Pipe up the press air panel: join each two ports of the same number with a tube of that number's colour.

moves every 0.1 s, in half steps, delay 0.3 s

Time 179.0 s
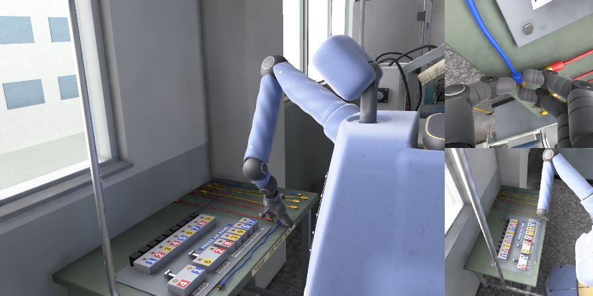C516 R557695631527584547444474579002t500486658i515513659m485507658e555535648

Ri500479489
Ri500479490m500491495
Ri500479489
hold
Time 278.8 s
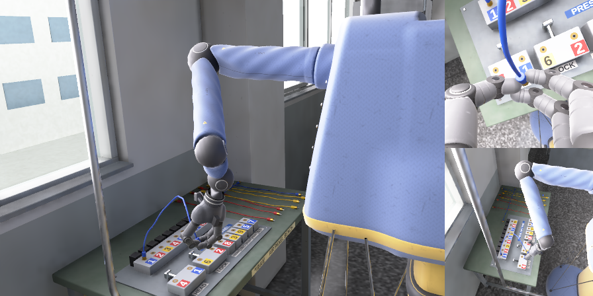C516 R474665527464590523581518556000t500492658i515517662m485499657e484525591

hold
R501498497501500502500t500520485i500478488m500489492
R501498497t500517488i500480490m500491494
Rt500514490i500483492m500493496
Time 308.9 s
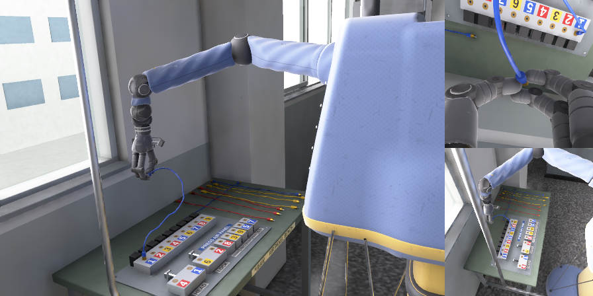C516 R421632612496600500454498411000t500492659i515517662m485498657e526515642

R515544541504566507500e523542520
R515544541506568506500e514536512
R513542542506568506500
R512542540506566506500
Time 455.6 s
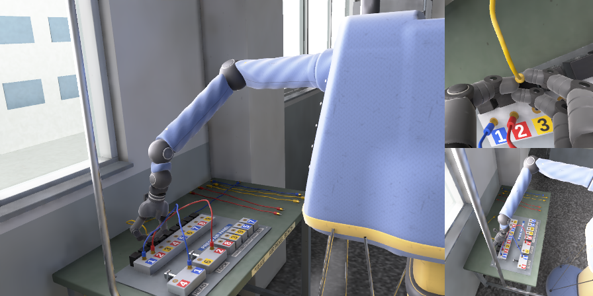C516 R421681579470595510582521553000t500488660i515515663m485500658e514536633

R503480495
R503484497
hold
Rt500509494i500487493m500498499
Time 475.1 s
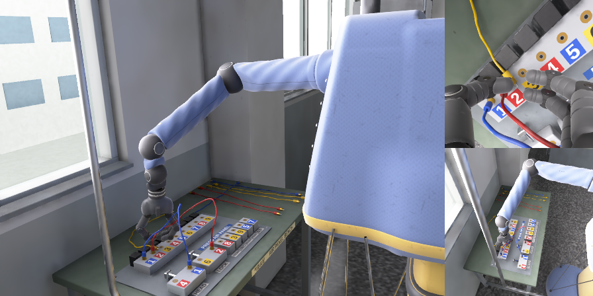C516 R433677572495600505597504524017t500479659i515519660m485519660e511539630

R491500497474482485500m500499500
R494502494477482486500m500499500
R496506493477482486500
R498508492479482486500
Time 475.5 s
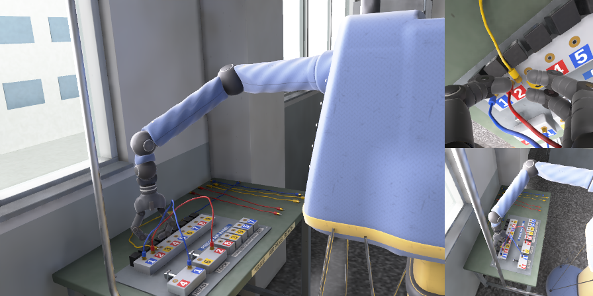C516 R430677571508599485593498536020t500478659i515520660m485521660e511541629

R498508492479482486500
R498506494480482483500
R498508492483482484500
R500514492488486489500
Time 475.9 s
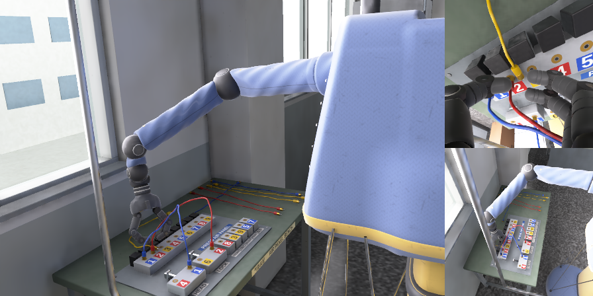C516 R430679570522593471587495550020t500478659i515520660m485520660e505545623

R504520492494492494500
R505520496
R504516499500500500500
hold
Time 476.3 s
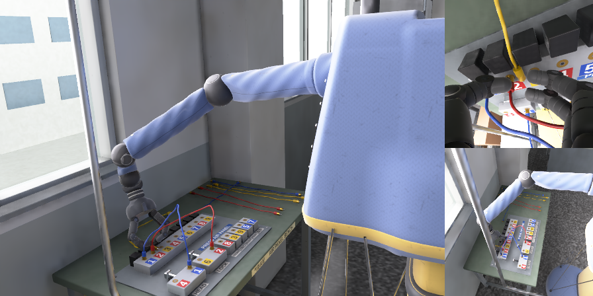C516 R430682568533587464581493559020t500478659i515520660m485520660e498549612

hold
R501502497
Rt500499501
hold
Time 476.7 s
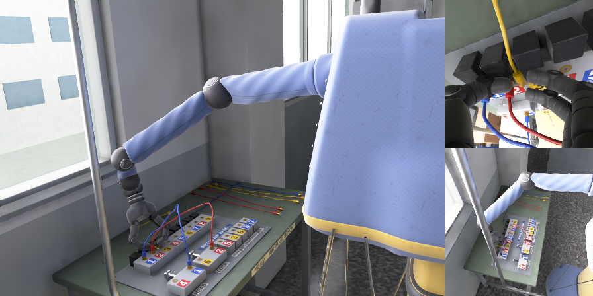C516 R430684568533587464580494559019t500479658i515521660m485520660e498550611

Rt500498501
Rt500500501i500498500m500499500
Rt500504501i500495500m500495500
hold
Ri500495500m500495500
R501502497t500503500i500495500m500495500
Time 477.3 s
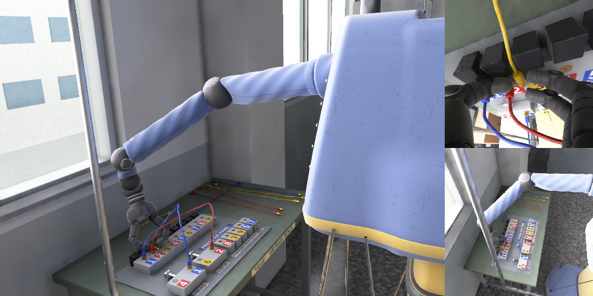C516 R430684568533587464580494559018t500479658i515520660m485520660e498550611

Rt500503500i500495500m500495500
Rt500503500i500495500m500495500
Rt500504500i500495500m500495500
Rt500504500i500495500m500495500
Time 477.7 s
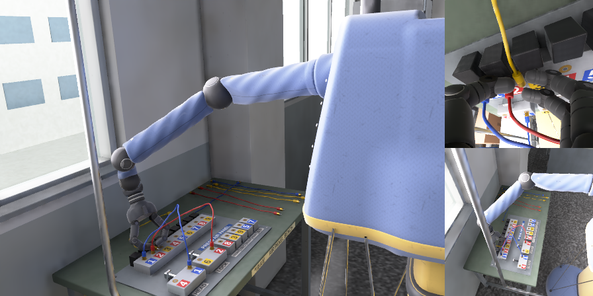C516 R430684569533587464581493559009t500484659i515518660m485513660e498550611

Rt500504500i500495500
Rt500504497i500495498m500497498
Rt500512491i500488494m500491494
Rt500519485i500481490m500486490
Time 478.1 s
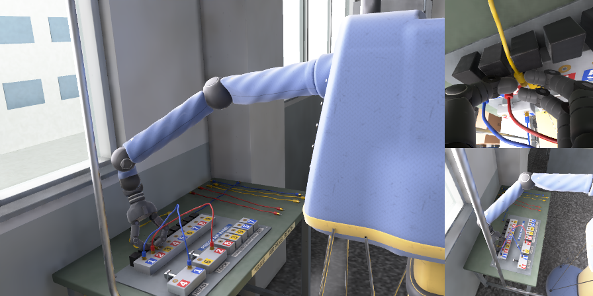C516 R430684569533587464581493559002t500487659i515517660m485508660e498550611

Rt500520484i500479489m500487491
Rt500521484i500477488m500489493
Rt500521485
R501502497
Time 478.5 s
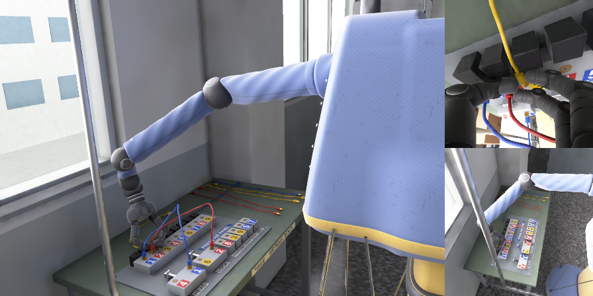C516 R430684568533587464581493559000t500489658i515518660m485501656e497550611

Ri500476488m500489493
hold
R501494497
R501482497
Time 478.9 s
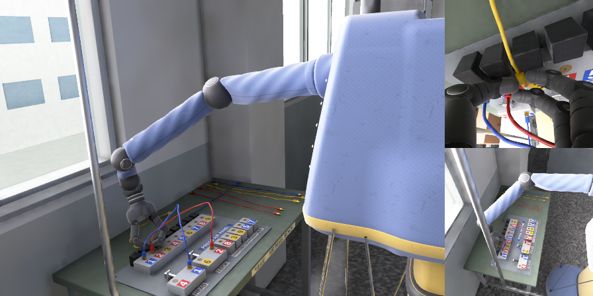C516 R430684568533587464581493559000t500489658i515518660m485500656e497550611

R491474505502506499500t500521484i500475486m500489492
R475470514504512501500t500521485i500477487m500488492
R457476524506522500500t500518487i500480489m500491494
R441484531508532498500t500515490i500482491m500493496
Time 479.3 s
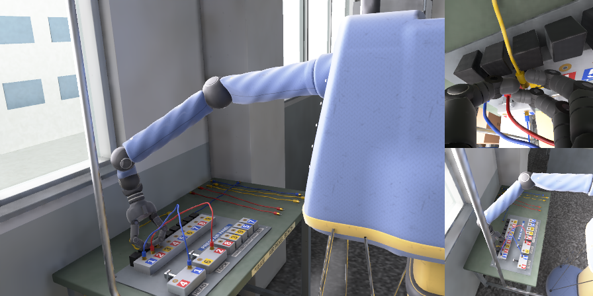C516 R429682569533587464581493559000t500491658i515516661m485500657e498549612

R436496537507540496500t500515489m500492495
R441510533505544494500t500518487i500480489m500491494
R446520534504548492500t500520485i500478487m500489492
R449524531502550493500t500521484i500477486m500488491
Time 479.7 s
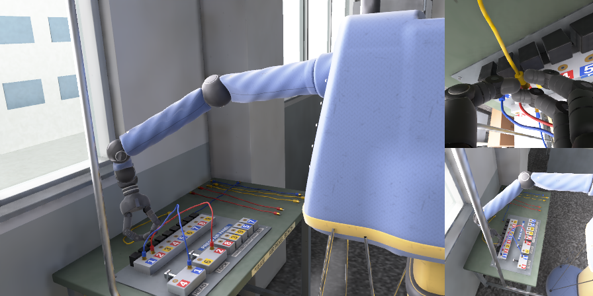C516 R418678575527589462591490541000t500491659i515516661m485500657e495550608

R456526526500546494500e477556434
R465532523498542492500i500476486e477558426
R474534517494536494500e481564426
R484538509492530494500e491570436
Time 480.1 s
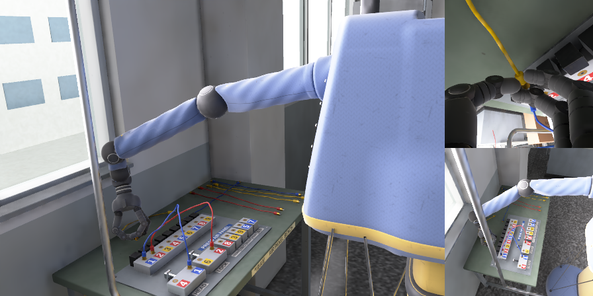C516 R405683583517588455598483506000t500491659i515516661m485500657e491561597

R493532504495520497500e498558454
R500524500
R503512497500504500500t500519486i500478487m500489493
Rt500516488i500480489m500491494
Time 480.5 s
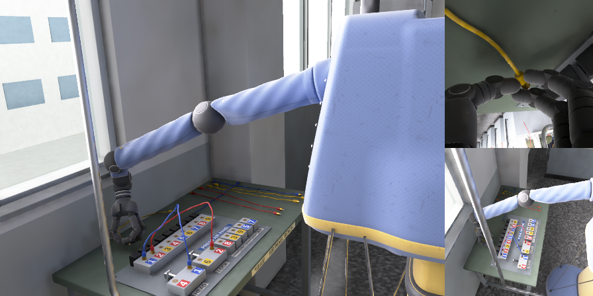C516 R399691586510584447596477482000t500491659i515516661m485500657e489573585

Rt500515490i500481490m500492495
R505496496501500502500
hold
hold
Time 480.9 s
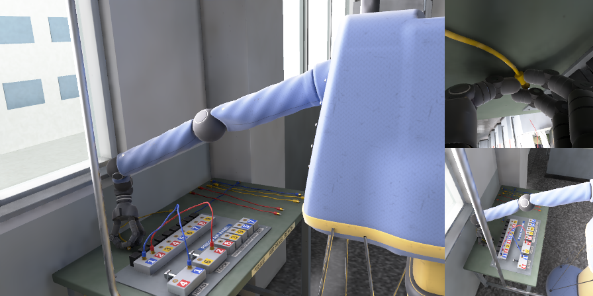C516 R399694587509584446595476479000t500491659i515516661m485500657e489575584

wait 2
R506496494
R508496493
hold
R507496496
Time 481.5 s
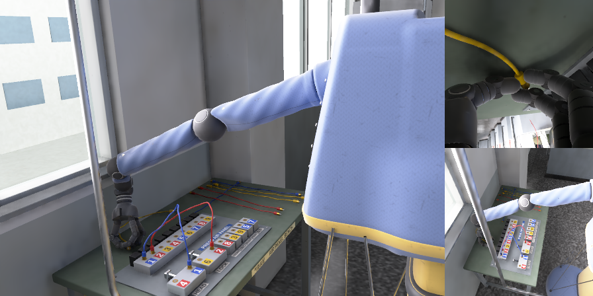C516 R399694587509584446595477480000t500491659i515515661m485500657e489575584

hold
hold
hold
Rt500511493i500486493m500495496
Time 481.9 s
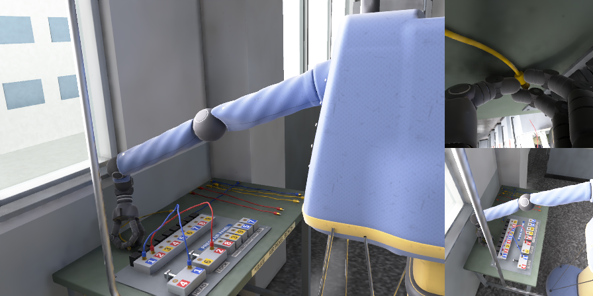C516 R399694586509584446595477480000t500491659i515515661m485500657e489575584

R505500496t500503498i500496498m500498499e502502508
R505502496t500499500i500501500m500501500e504498513
R507504496t500498500i500502500m500502500e504504507
Rt500497500i500503501m500503500e502508499
Rt500496499i500505501m500506500
Rt500488500i500513501m500517501
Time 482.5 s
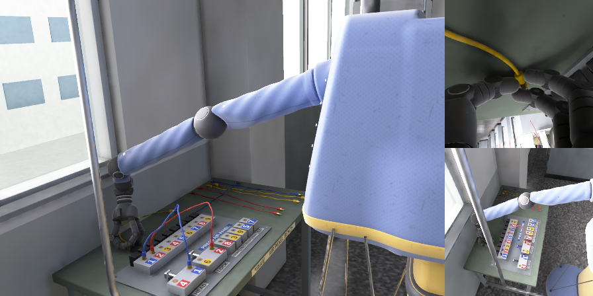C516 R399695586509584446595477480000t500488659i515516660m485501658e490573587

Rt500488500i500514501m500516502
Rt500490500i500513501m500513502
Rt500492501i500504500
Ri500495500
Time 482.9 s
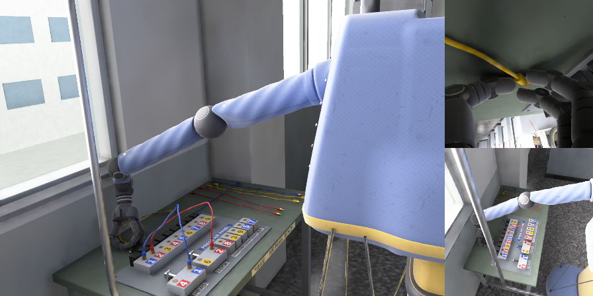C516 R399695586509584446595477480016t500481657i515526660m485514658e490573588

Ri500491500
Rt500496503i500491500
Rt500497503i500495500
Ri500499500
